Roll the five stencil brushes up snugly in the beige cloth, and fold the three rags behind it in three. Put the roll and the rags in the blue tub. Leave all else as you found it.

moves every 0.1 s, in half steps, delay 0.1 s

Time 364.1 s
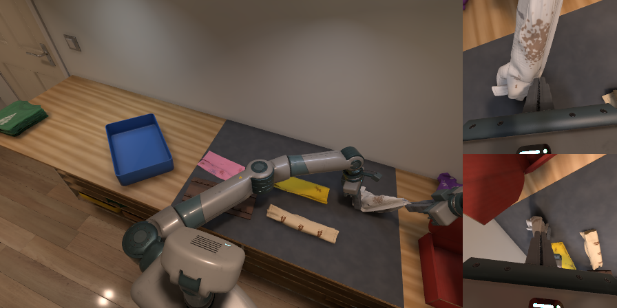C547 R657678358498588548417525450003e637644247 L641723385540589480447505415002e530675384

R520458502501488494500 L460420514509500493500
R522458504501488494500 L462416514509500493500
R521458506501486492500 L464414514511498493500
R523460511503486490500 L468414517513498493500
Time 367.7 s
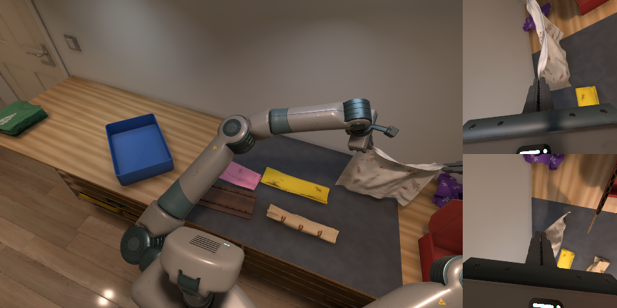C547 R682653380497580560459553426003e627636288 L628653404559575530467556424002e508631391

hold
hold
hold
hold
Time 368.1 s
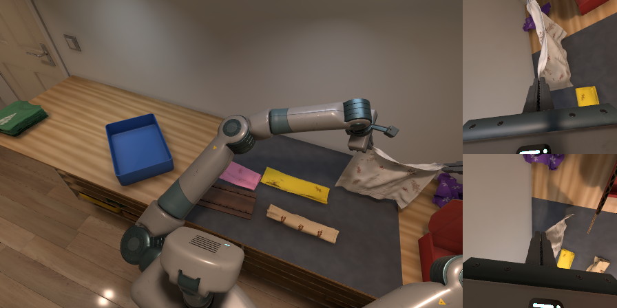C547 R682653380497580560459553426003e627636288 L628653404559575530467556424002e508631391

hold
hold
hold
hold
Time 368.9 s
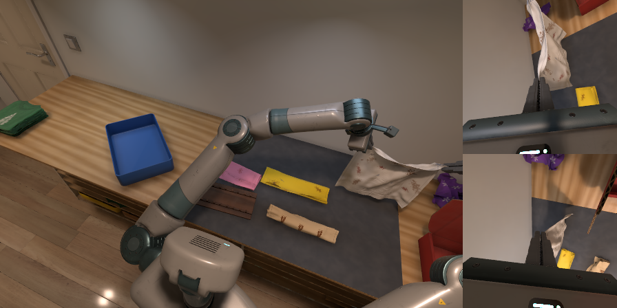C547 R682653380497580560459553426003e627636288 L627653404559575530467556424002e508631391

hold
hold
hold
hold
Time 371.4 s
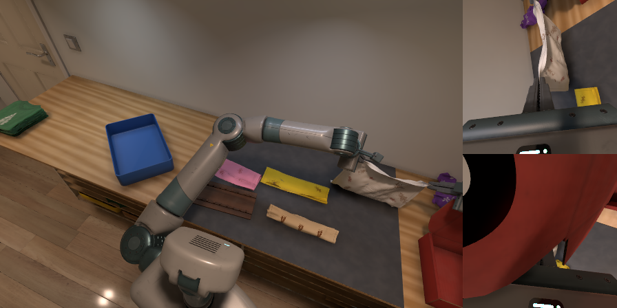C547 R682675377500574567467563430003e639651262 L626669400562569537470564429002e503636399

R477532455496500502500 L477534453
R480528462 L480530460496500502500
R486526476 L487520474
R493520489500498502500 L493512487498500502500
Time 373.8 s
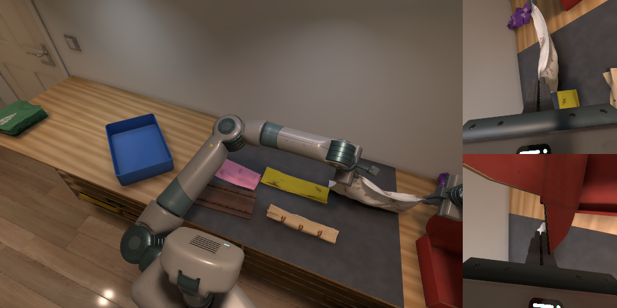C547 R678683367523587544464550421003e637644258 L621677390559574531468557424002e503639400

R497496494472518477500 L494502495494500503500
R496494496480514484500
L496500496
L496500498498500500500
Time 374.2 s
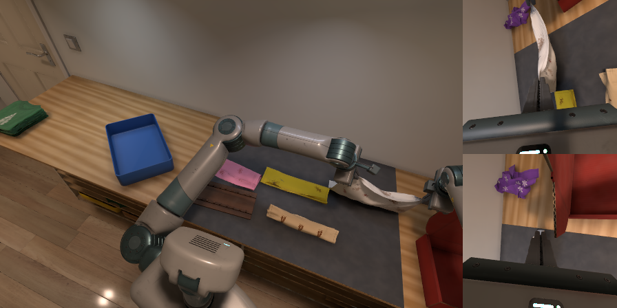C547 R678682367537588529462543418003e634638265 L621678389558576528467554422002e503640400

R498498498
hold
hold
hold
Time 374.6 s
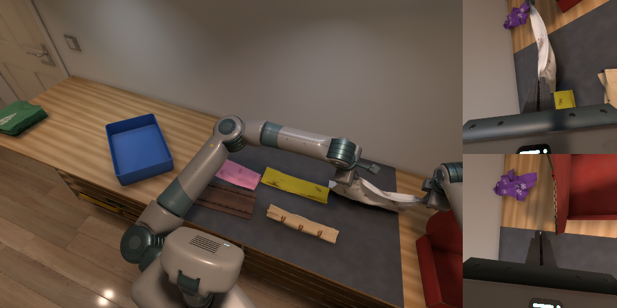C547 R678682366539588526461541418003e633637266 L621678389558577528467553422002e503640400

hold
L496498500
R498498500
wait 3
R501482508504500496500 L501486508504500498500
R508468517511500495500 L506472517506500497500e503488490
R513450526515500492500 L511456527508500497500
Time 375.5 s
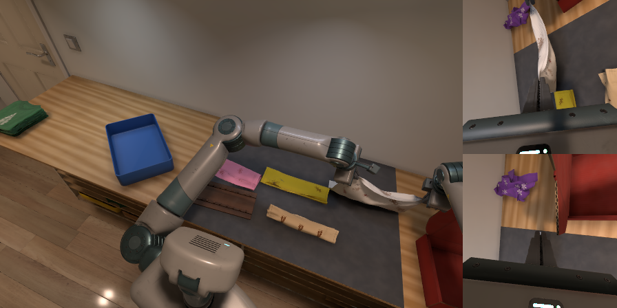C547 R678681367540588527461543418003e633637267 L621677390558576528467554422002e503640400

R519440528517500492500 L514446534509500495500
R521434532517500492500 L518440540509500495500
R522432537519500492500 L520438542511500495500
R526436541519498494500 L523440547511500495500
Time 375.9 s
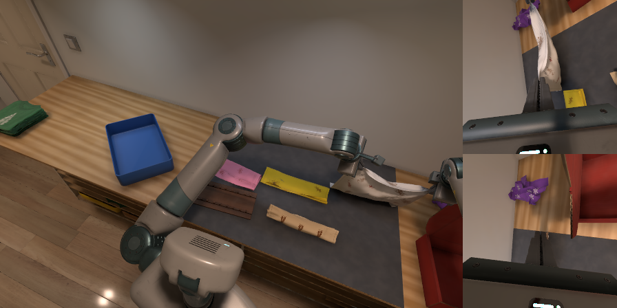C547 R682673372543583535463551422003e633636267 L624669395560574532468558425002e503637398

R527438545519498494500 L525442551511500495500
R529438547519496496500e490492535 L526444555511500495500
R529440547519496496500 L526446557511500495500
R525446545521496496500 L522450553511500495500
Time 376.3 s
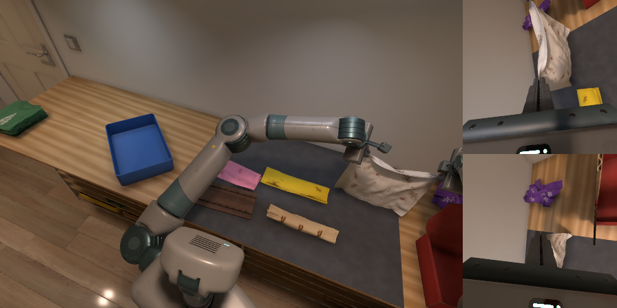C547 R687663379544578544465560428003e631635271 L629660403561571536469563428002e506635395

R522454539519496496500 L518458542509500495500
R515468526515498496500 L511470527507500495500
hold
hold
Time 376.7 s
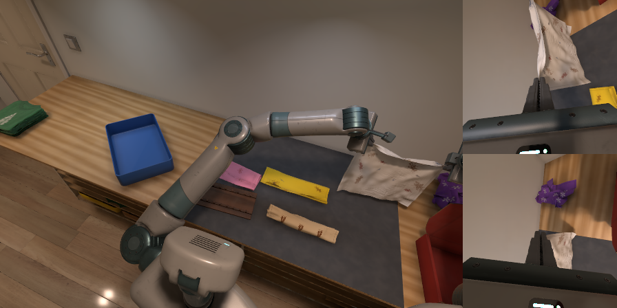C547 R691657385544573551467567433003e630634275 L632654410563568538470566431002e508634392

hold
hold
L496498500
hold
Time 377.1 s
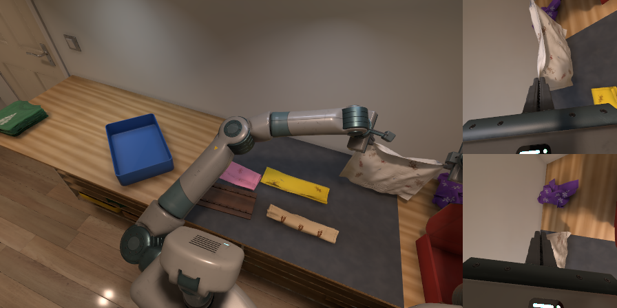C547 R691656385545573552468568434003e630634275 L632654410563567539471567432002e508634392

hold
hold
hold
hold
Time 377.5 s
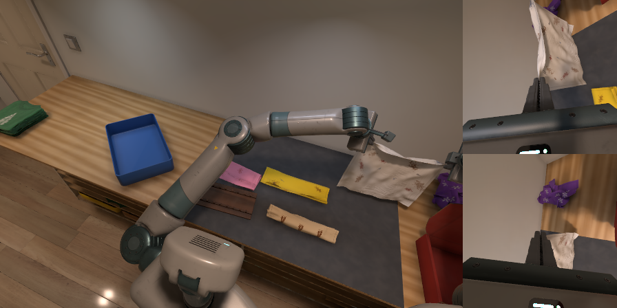C547 R691656386545573552468568434003e630634275 L632654411563567539471567432002e508634393

hold
hold
hold
hold
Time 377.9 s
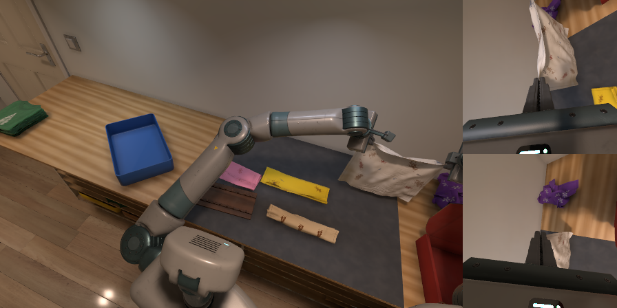C547 R691656385545573552468568434003e630634275 L632654411563567539471567432002e508634393

hold
hold
hold
hold
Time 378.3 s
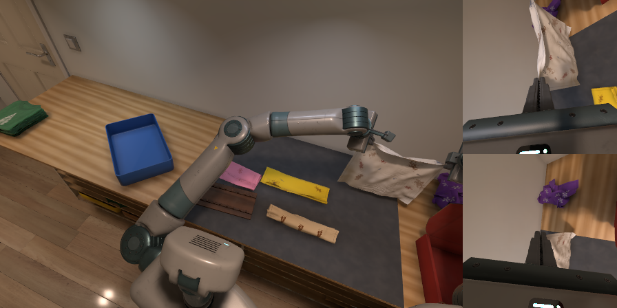C547 R691656385545573552468568434003e630634275 L632654411563567539471567432002e508634393

hold
hold
hold
hold
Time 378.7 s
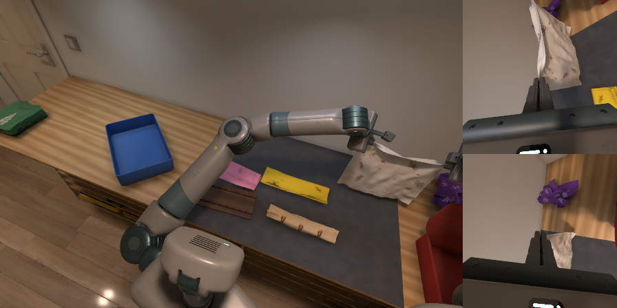C547 R691656385545573552468568434003e630634275 L632654411563567539471567432002e508634393

hold
hold
hold
hold
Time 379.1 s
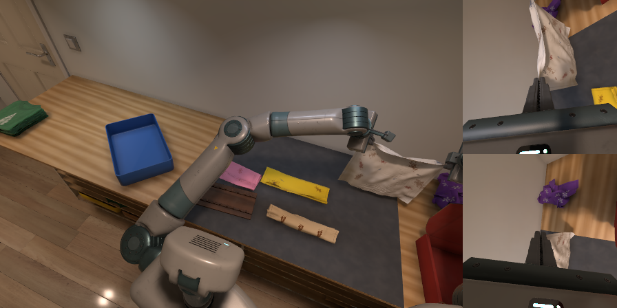C547 R691656385545573552468568434003e630634275 L632654411563567539471567432002e508634393

hold
hold
hold
hold
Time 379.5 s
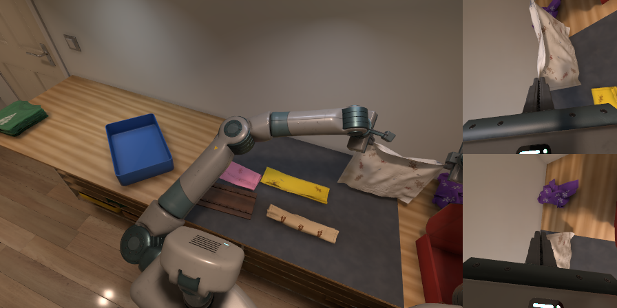C547 R691656385545573552468568434003e630634275 L632654411563567539471567432002e508634393

hold
hold
hold
hold
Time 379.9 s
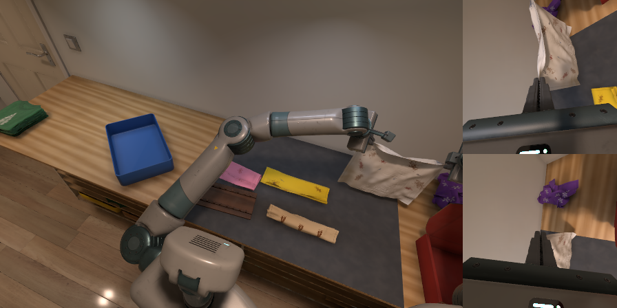C547 R691656385545573552468568434003e630634275 L632654411563567539471567432002e508634393

hold
hold
hold
hold
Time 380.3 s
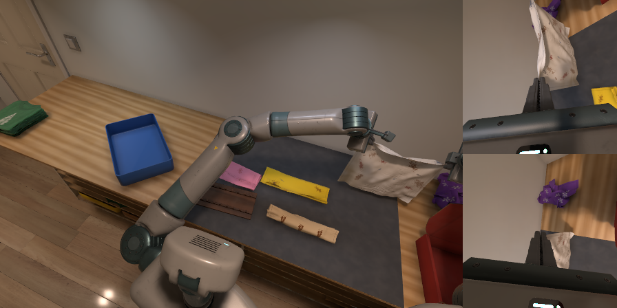C547 R691656385545573552468568434003e630634275 L632654411563567539471567432002e508634393

hold
hold
hold
hold
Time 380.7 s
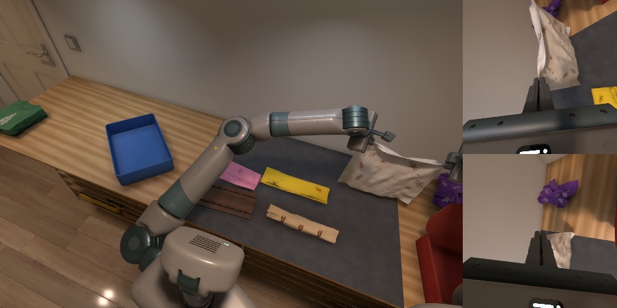C547 R691656385545573552468568434003e630634275 L632654411563567539471567432002e508634393

hold
hold
hold
R497506506502502496500 L497504506504500498500
R499516512505504494500 L499512512506500499500
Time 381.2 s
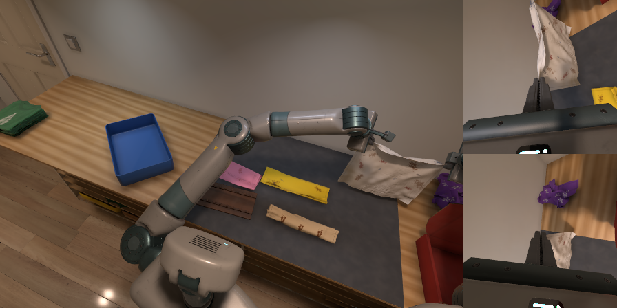C547 R691656386545573552468568434003e630634275 L632654411563567539471567432002e508634393

R500526516505506492500 L500520516508500497500
R500530516505506490500 L500524516508500497500e499514510
R495528506503506490500 L497526506e497510510
R491526493499506492500 L490524495502500498500
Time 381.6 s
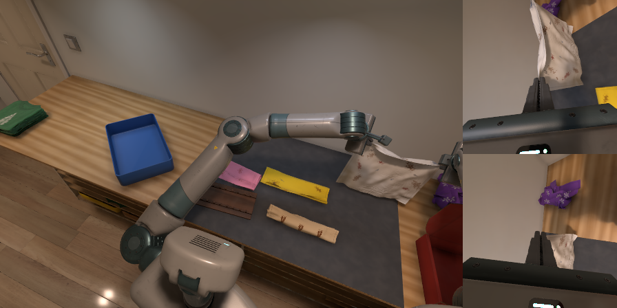C547 R691660388550569552469571436003e631636274 L633658413564565542472570435002e507635394

R486520480497506494500 L486520480498500500500
R483520474494506495500 L481520474
R479516470494506495500 L477518469496500502500
R478514465492506497500 L475516467
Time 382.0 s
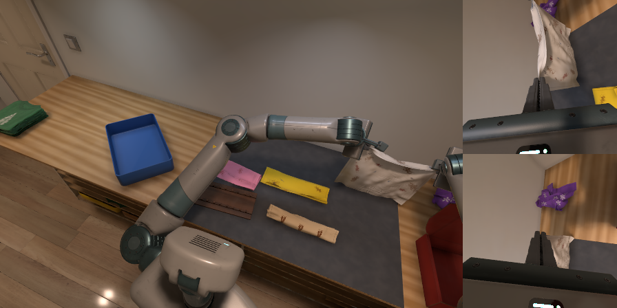C547 R690664385554568550469571436003e632636271 L631661410564565541472570434002e506636396

R476512463492506497500 L474514463496500502500
R474512463492506497500 L474512459496500502500
R472512463492506497500 L472512459
R472512461490506497500 L472512459496500502500
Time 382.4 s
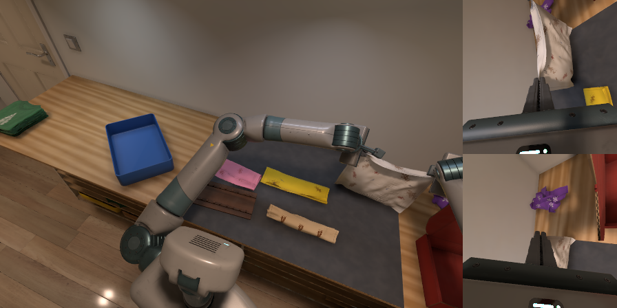C547 R686667380557569545468569434003e633636267 L628664404564566540471568433002e504636398

R471514457490506497500 L470516459496500504500
R469518456488504499500e498492482 L469518454494500503500e492496503
R469522454488504499500e496492479 L467522452494500503500
R469522454488504499500 L467522452492500503500
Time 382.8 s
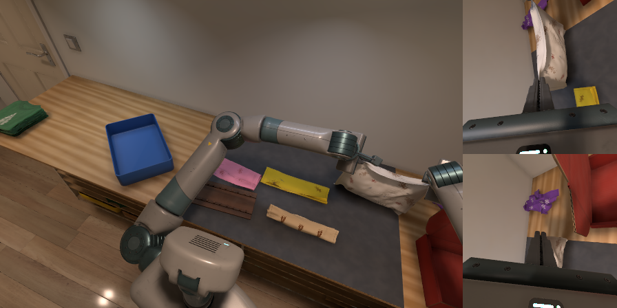C547 R682670373559570539468565432003e633635263 L623667397563568538471566431002e502635399

R471522457488506499500 L469520456492500503500
R474516463488506499500 L474518463492500503500
R483510476490504499500 L483512476494500503500
R489504487
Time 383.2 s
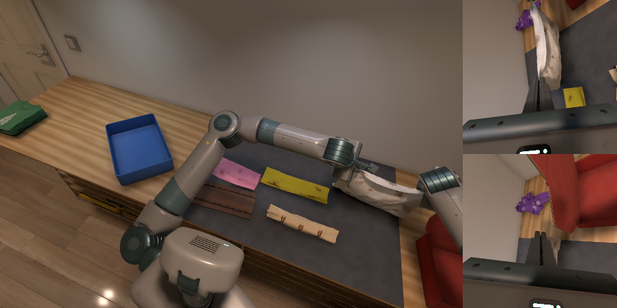C547 R678673366561572533466561429003e632633259 L619670391562570536470563428002e500634400

hold
hold
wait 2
R492514499494502501500 L492512495496500502500
R488532497488502503500 L489528491492500503500
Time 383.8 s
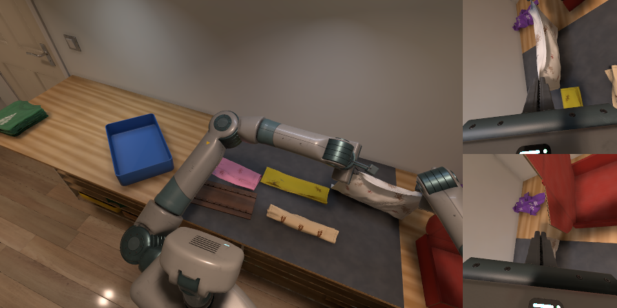C547 R677674365561573532466560428003e632633259 L619671390561571535469562428002e500635400

R487554495484502502500 L485548488487500507500
R485566492481502504500 L483558486485500506500
R485572488481502504500 L482564482485500506500e502532518
R483572486483502504500 L480564478485500506500e500532518
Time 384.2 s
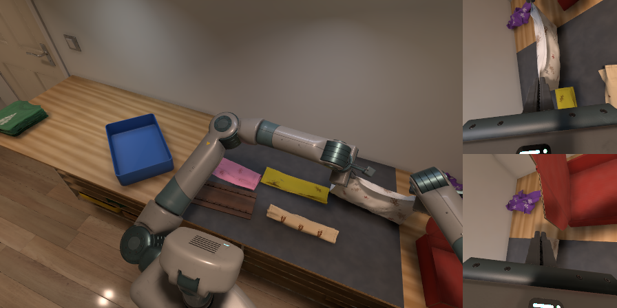C547 R676681365560576525464554424003e632634262 L617677388559575531468556424002e500638402

R482566480488502503500 L479560474487500505500e502528514
R481556472 L479556468489500505500
R478548463496500502500 L478550463492500503500
R478544457 L478546457494500503500
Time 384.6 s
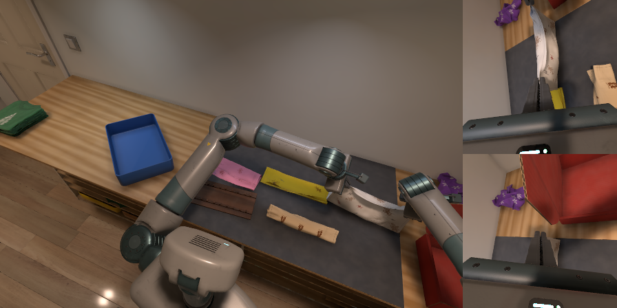C547 R674693362559578519463547420003e634637264 L615688384557578525466550420002e500642404

R477542453496500502500 L477542455494500503500
R477538451 L477538455
R475534449500500502500e509516457 L475534451496500502500
R476526445502498504500e508516449 L476530447
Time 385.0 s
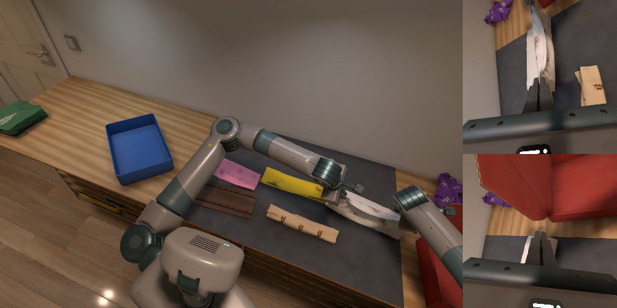C547 R671700355559579518462546419003e635640258 L612695377556580522465547419002e501645405

R476522443504498504500 L474526441
R478520441504498504500 L474522439
R480516447504498504500 L478518445
R483514456504498504500 L481514454
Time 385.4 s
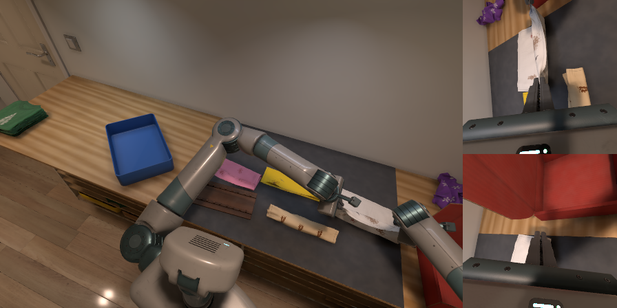C547 R667704346557580519462546420003e637643248 L608700369555580522465546418002e502646404

R487508470 L485508470
hold
hold
hold
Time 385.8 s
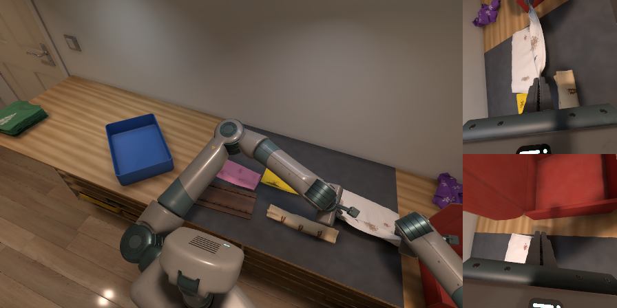C547 R666707340555581521462547420003e637646241 L606702363555581522465546418002e504646403

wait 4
R498496500
hold
hold
R494502495489502505500 L496504502490502503500
R491508493479504510500 L493510505479506508500e488526521
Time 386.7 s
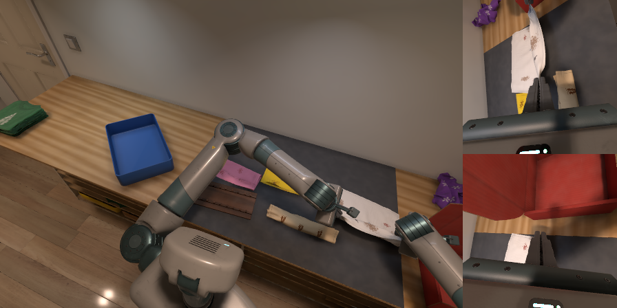C547 R666707340555581521462547420003e637646241 L606702363555581521465546418002e504646403

R487514493470506513500 L493516511471508511500
R485518492466506514500 L492518517468508513500
R483518490466506514500e492476572 L490520517468508513500
R485518490466508514500 L492518517468508513500
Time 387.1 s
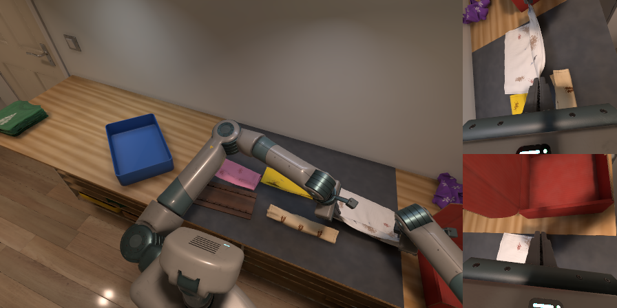C547 R664709339550586509458533416003e637643249 L605704364551585509460533414002e501650407

R487516493466508516500 L494516519466506512500
R486516496466508518500 L497514524466506512500
R488514501464508520500 L499512526464506514500
R490512503464508520500 L501512526464506514500
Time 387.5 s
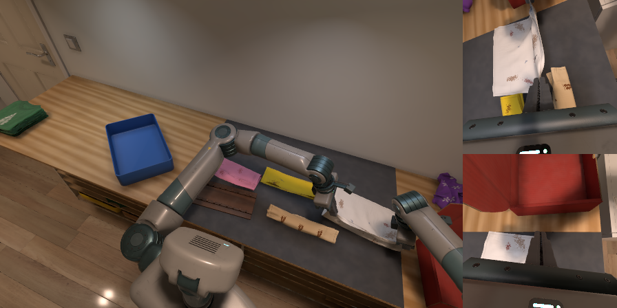C547 R663712338542590490452513413003e635640260 L605707367545589491455514412002e499659411

R492510503464508520500 L503510526464506514500
R491510505466508520500 L505510529466506512500
R493510507468506521500 L507512529469506511500
R497512510470506519500 L509514529471504511500
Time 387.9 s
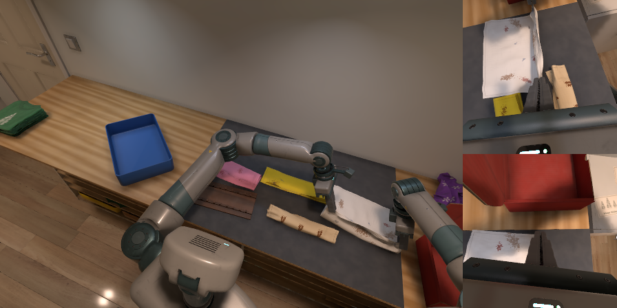C547 R662714338531590470448489415003e633640274 L605710372537588472452492413002e500667413

R501512512472504517500 L511518529471504509500
R502512514472504517500 L511520529471502509500
R502512514472504517500 L511522527473502509500
R504512517472504517500 L511522527473502509500
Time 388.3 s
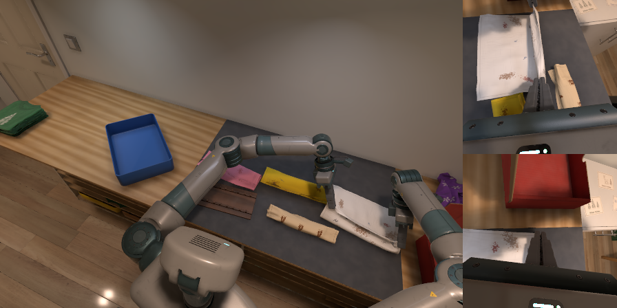C547 R662717340520587454448470420003e631644288 L607712377531584456451475417002e503674411

R506512517474504515500 L511524527475500507500
R506514517478502514500 L511526525479500508500
R506514519481502512500 L511528527481498506500
R506516517481502512500e457558596 L512526523483498506500
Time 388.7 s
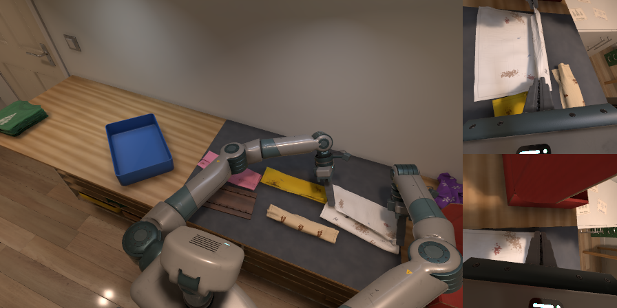C547 R663719343511580441449454427003e627651303 L610717382527578444452461422002e508680408

R505518513480502514500e446556607 L512526523483498506500
R504512515483502512500e434554607 L508520517483498506500
R501502512489500507500e449540581 L503512510
R499494508 L500506504
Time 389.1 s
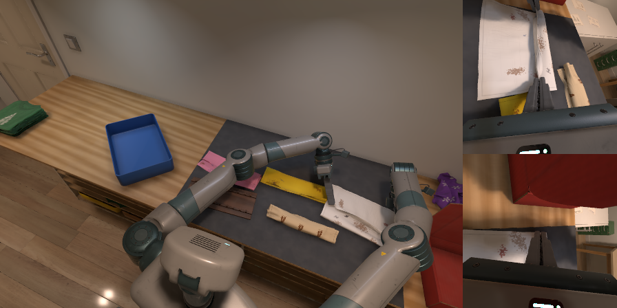C547 R665723346503574433453442434003e620659317 L612721386524573437454451426002e515683403

R496494502498498500500 L496500500
hold
hold
R496498498
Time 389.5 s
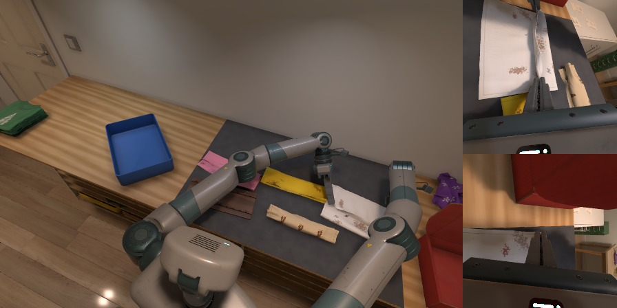C547 R665722347503573431454440435003e617661322 L613722386524572435455449427002e516683401

hold
R496496498500500500508 L494498497500500500508
L496496500
R496496500500500500511 L496496502500500500518
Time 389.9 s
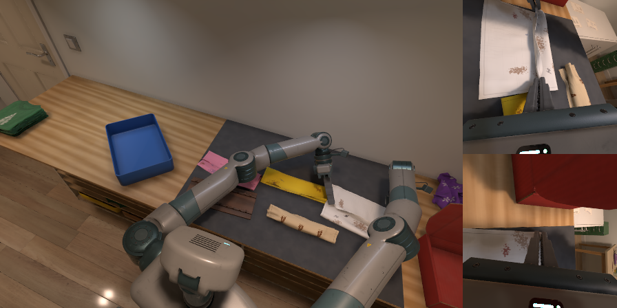C547 R665722347503572431454440435011e617661322 L613722386524572435455449427004e516683401

R496496502
R496494502500500498504 L496494504500500500504
R499490508507500495500 L497490510504500498500
R502486516513498489504 L500486516511500495503
